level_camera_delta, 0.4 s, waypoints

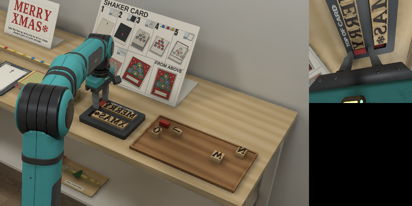R -145 1089 1471, 0 100 0, -51 0 -86, 45. Camera 1923, 2 59 80, 100 -4 0

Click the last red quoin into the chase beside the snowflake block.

R514468494500510500500
